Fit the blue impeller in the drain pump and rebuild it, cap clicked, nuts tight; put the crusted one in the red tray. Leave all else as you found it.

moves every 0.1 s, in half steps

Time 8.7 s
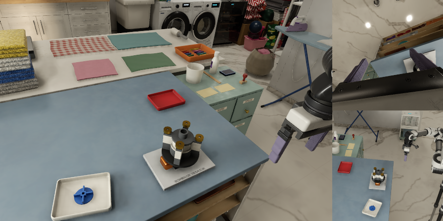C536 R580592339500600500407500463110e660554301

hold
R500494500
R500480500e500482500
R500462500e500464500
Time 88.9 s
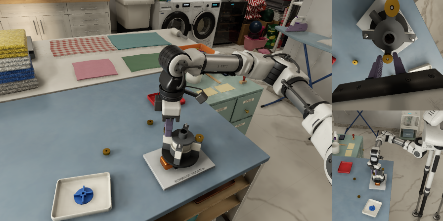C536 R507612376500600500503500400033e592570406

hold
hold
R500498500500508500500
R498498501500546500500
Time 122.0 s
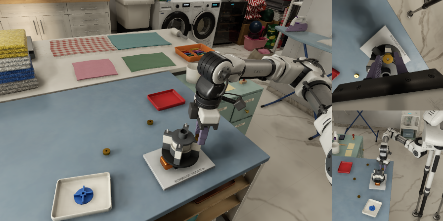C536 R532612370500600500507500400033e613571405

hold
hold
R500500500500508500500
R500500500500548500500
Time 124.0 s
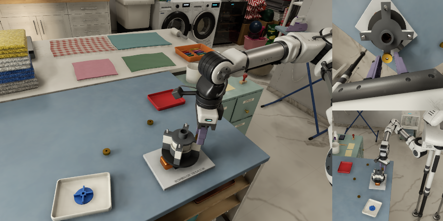C536 R532612369500600500516500599033e617547400

R500500500500620500500e501508502
R500500500501620498500e498498501
R500500500500620500500e496506501
R500500500500620500500e498498499
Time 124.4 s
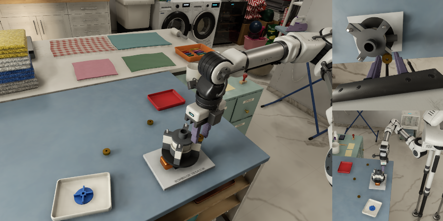C536 R532612370500600500585500553033e617547400

R500500500500620500500e499496498
R500500500499620498500e498502501
R500500500499622498500
R500500500500620500500e499490496
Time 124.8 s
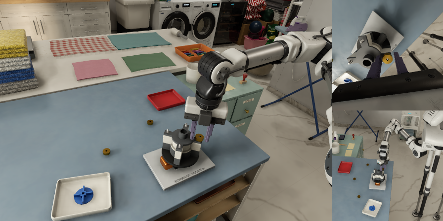C536 R532613370500600500596500471033e617546399

R500500500502612499467e500498500
R500500500500574500500
hold
hold
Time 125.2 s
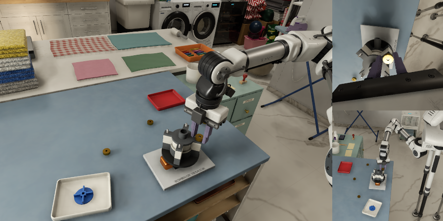C536 R532612370500600500575500434024e617546399

hold
R500500500500500500500
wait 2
R500500500500452500500
R500500500500406500500e496538514
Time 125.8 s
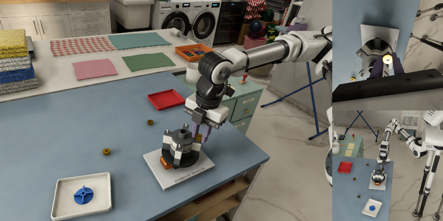C536 R532612370500600500582500442023e617547399

R499500498500382500500
R499500498500380500500
R499500498500380500500e496546514
R501500498500380500500
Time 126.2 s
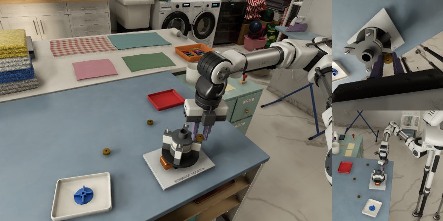C536 R531612370500600500599500512023e616556402

R501500498498380501500
R501500498498380501500
R502500499498380501500
R504500499498380501500e498542507
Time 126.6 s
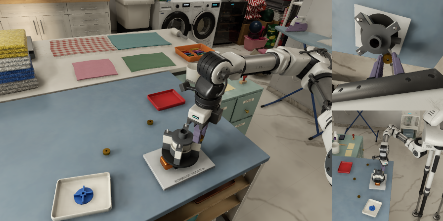C536 R531612370500600501549499587023e614563404

R504500499498378501500
R504500499498378501500e504508501
R504500501498380501500
R504500501500380500500
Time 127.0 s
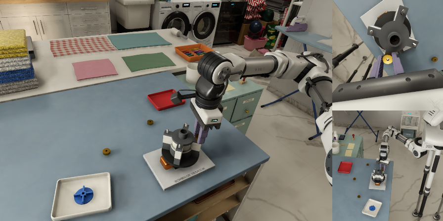C536 R531612369499600500466500594023e614567405

R504500501500380500500e502502499
R503500503500380500500e503484497
R503500503500380500500
R503500503500380500500e498510501
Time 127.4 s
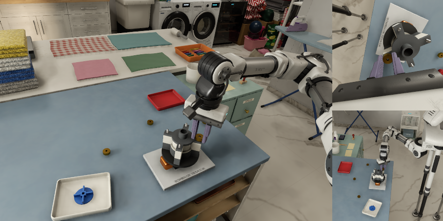C536 R531612369500600500407500537023e614567405

R503500503500380500500e504492499
R501500504500380500500
R501500504500380500500e501510502
R501500504501380502500e506494498
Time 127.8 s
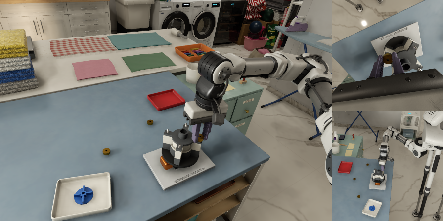C536 R532612369500600500411500455023e614568405

R499500504501380502500
R499500502501380502500
R499500502501380502500
R499500502501388502510
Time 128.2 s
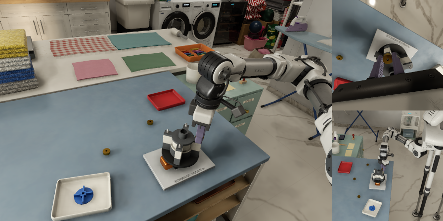C536 R532612369500600500474500403023e613570405

R499500502500428500500
R498500501498470501500
hold
hold
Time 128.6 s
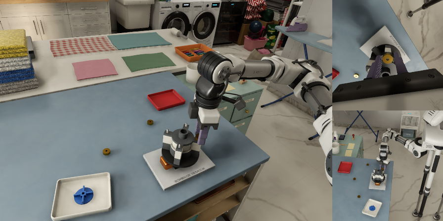C536 R532612369500600500507499400033e613573405

hold
R500500500500508500500
R500500500502548499500
R500500500502590499500
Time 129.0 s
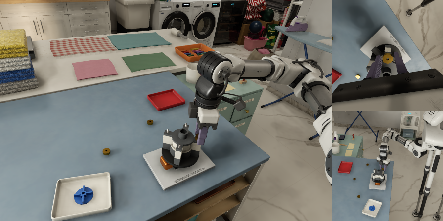C536 R531612369500600500495500400033e613572405

R500500500500614500500
R500500500500620500500
R501500502500622500500
R500500500500620500500
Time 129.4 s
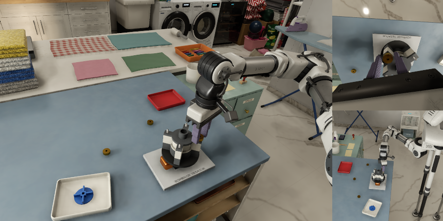C536 R532612370500600500423500436033e615565404

R500500500500620500500
R500500500500620500500
R500500500500620500500
R500500500500620500500
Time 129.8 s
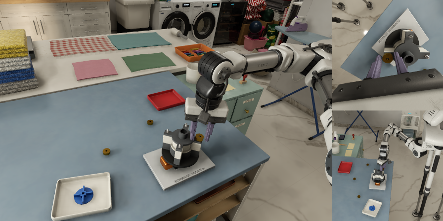C536 R531612369500600500400500505033e616558403

R500500500500620500500
R500498500500620500500
R500498500500620500500
R501500502500620500500e504472491
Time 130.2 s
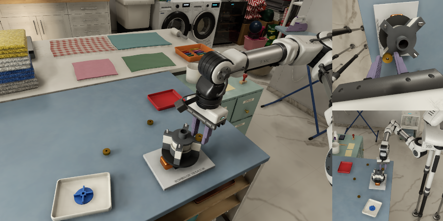C536 R531612369500600500446500584033e617549400

R501500502500620500500e501488496
R500500500500620500500e501494498
R500500500500620500500e500502500
R500500500500620500500e501494498
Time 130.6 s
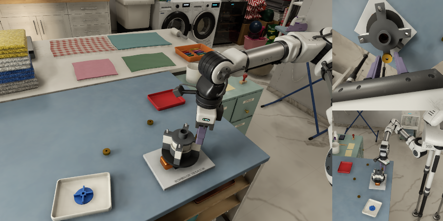C536 R532612370500600500516500599033e617547400

R500500500500620500500e501506502
R500500500499620498500e498496499
R499500498499620498500e497506503
R500500500502620499500e498496499
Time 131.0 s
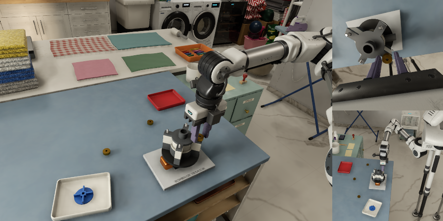C536 R532612370500600500590500544033e617547400

R500500500500620500500e500500500
R501500502500620500500e500500500
R500500500500620500500
R500500500500612500467
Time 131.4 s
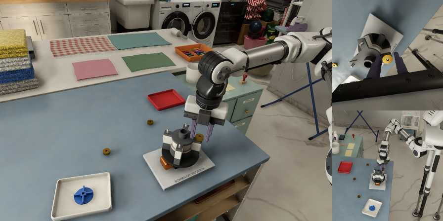C536 R532612370500600500593500462033e617546399

R500498500500574500500
R500500500499532498500
Re499506502
R500500500500500500500
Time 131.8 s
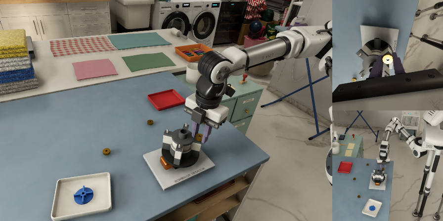C536 R532612370501600500575499434023e617542398

hold
hold
hold
R500500500500452500500
R500500500500404500500
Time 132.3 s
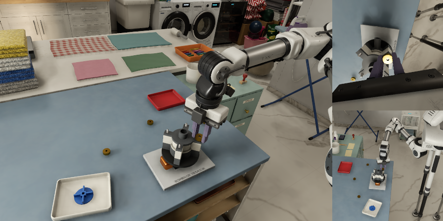C536 R532612370501600500582500442023e617544398

R500500500501382502500
R499500498499380502500
R499500498498380501500e494550516
R501500498498380501500
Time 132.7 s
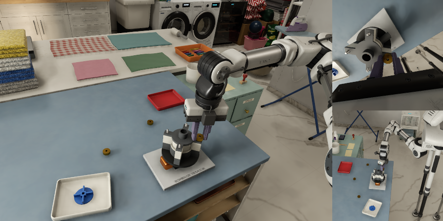C536 R531612370500600500599500512023e616553401

R501500498498380501500
R501500498498380501500
R504500499498380501500
R504500499498380501500e496544507
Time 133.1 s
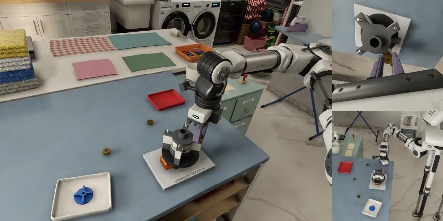C536 R531612370500600501557500582023e615560403

R504500499498380501500
R504500499498380501500
R504500501500380500500e499520502
R504500501500378500500e502502499
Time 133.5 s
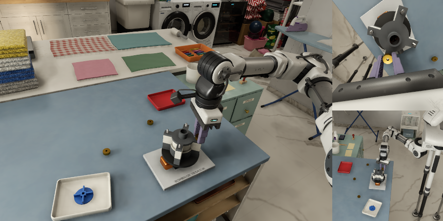C536 R531612369500600500467500594023e614567405

R504500501500380500500
R503500503500380500500e504506501
R503500503500380500500e506490498
R503500503500380500500
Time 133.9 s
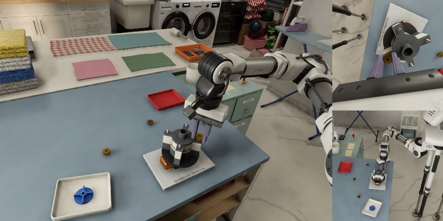C536 R531612369499600500407500537023e614567405

R503500503500380500500e500506500
R501500504500380500500e499492498
R501500504500380500500
R501500504500380500500
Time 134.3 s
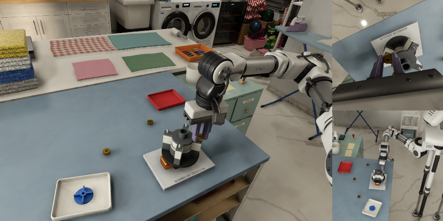C536 R532612369500600500411500455023e614567405

R499500504500380500500e502492499
R499500504501380502500
R499500502501380502500
R499500502500388500510
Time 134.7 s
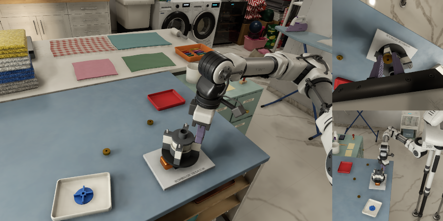C536 R532612369500600500474500403023e614569405

R499500502498428501500
R498500501500470500500
hold
hold
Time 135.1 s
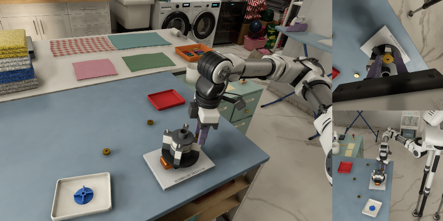C536 R532612369501600500507500400033e613571405

hold
R500500500498508501500
R500500500500548500500
R500500500500590500500
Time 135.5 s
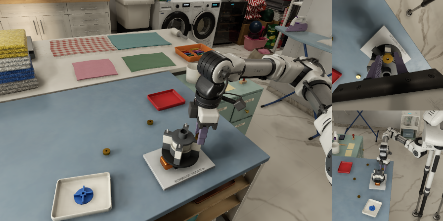C536 R532612369500600500494500400033e613570405

R500500500500614500500
R500500500500620500500
R500500500500620500500
R500500500500620500500e510456491
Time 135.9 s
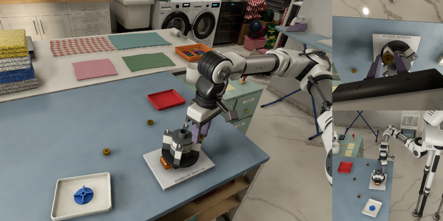C536 R531612369500600500423500436033e615563404

R501500502500620500500
R501500502500620500500
R500500500500620500500
R500500500500620500500
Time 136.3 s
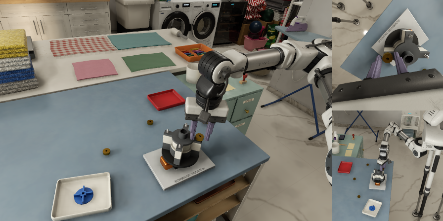C536 R531612370500600500401500515033e617554402

R500498500500620500500
R500498500500620500500
R500500500500620500500e500480494
R500500500500620500500e501492498
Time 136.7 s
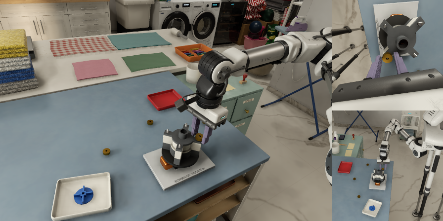C536 R532612369500600500446500584033e617547400

R500500500500620500500e500500500
R501500502499622498500e500500500
R500500500500620500500e498504501
R500500500500620500500e501506502
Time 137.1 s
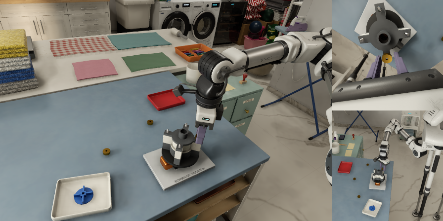C536 R531612370500600500527500596033e617547400

R500500500500620500500e499494498
R500500500500620500500e498504501
R500500500499620498500
R500500500499620498500e499506502
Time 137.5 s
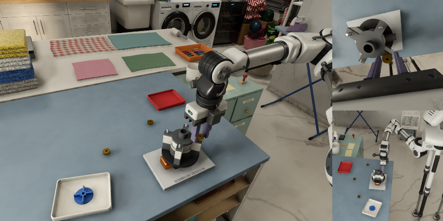C536 R532612369500600500585500553033e617547399

R500500500502620499500e500498500
R499500498500620500500e499506502
R500500500500620500500e502498499
R500500500500614500467
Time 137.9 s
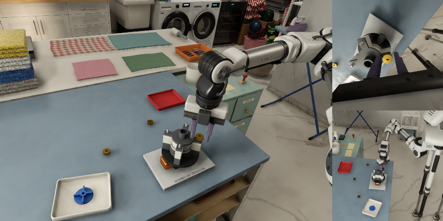C536 R531612369500600500592500462033e617547400

R500500500499574498500
R500498500499530498500
R500500500
hold
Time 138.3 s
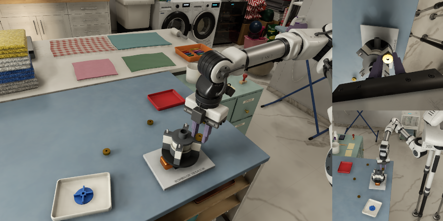C536 R532612369501600500575499434024e617544398

hold
hold
hold
R500502500501452502500e500524508
R500502500501406502500
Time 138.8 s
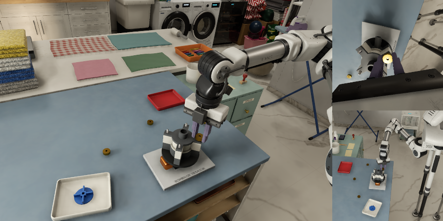C536 R531612369500600500587500451023e617545399

R500502500500382500500
R500502500500380500500e499552517
R500502500498378501500
R500502500498378501500
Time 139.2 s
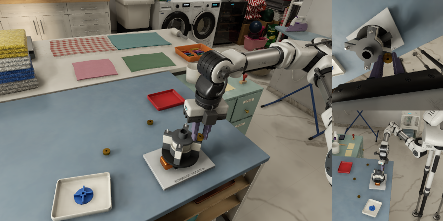C536 R531612369500600500595500532023e616555402

R502502499499378502500
R502502499501378502500
R502502499500378500500
R502502499500380500500e494542508
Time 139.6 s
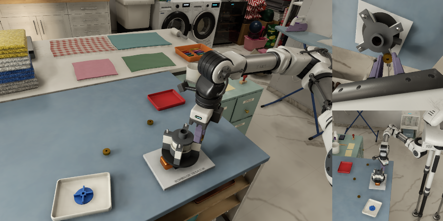C536 R531612369500600500548500588023e615562404

R502502499500380500500
R502502501500378500500e496516501
R502502501498378501500e501496498
R502502501500378500500
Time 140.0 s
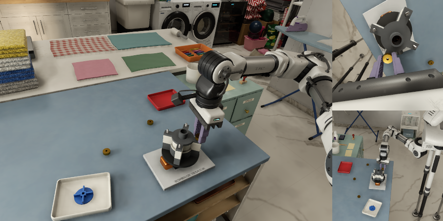C536 R531612369500600500457500590023e614566404

R502502501500380500500e498510501
R502502501500380500500e504496499
R502502501500378500500
R502502501500378500500e498510501
